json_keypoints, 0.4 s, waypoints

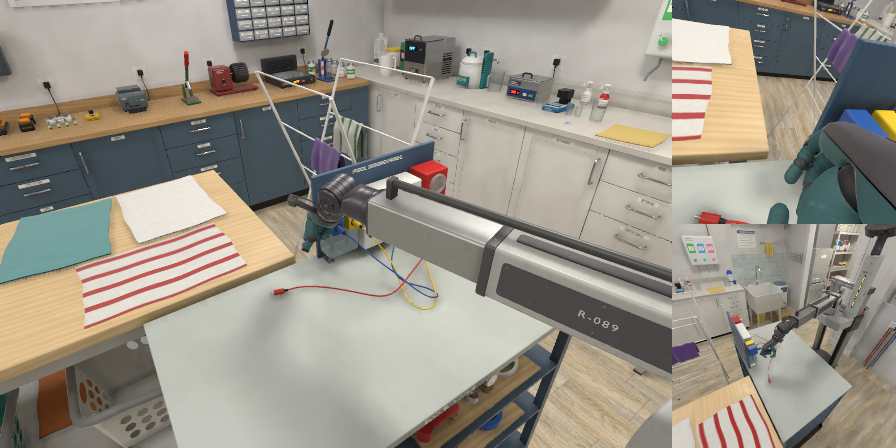R 831 234 150, 12 38 -92, 86 -49 -10, 7, tips 18 29 104, 18 66 105, 6 36 87, -8 31 78, -18 32 70. Base. Camera 87 557 708, 74 -41 -53, -51 -86 -4
{"arm": {"points": [817.6, 188.3, 260.5, 819.8, 240.3, 151.6, 843.1, 227.0, 149.0], "thumb": [17.7, 29.2, 104.3], "index": [18.1, 65.9, 105.0], "middle": [6.3, 36.4, 86.7], "ring": [-8.2, 31.3, 77.9], "little": [-18.1, 32.2, 70.2]}, "base": [0.0, 0.0, 0.000]}

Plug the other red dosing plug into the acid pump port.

{"arm": {"points": [839.9, 232.5, 180.7, 838.9, 283.3, 71.2, 864.7, 275.1, 70.4], "thumb": [17.7, 29.0, 104.3], "index": [18.1, 65.8, 104.9], "middle": [6.5, 35.9, 86.3], "ring": [-8.3, 31.1, 77.0]}, "base": [0.1, -0.1, 0.000]}
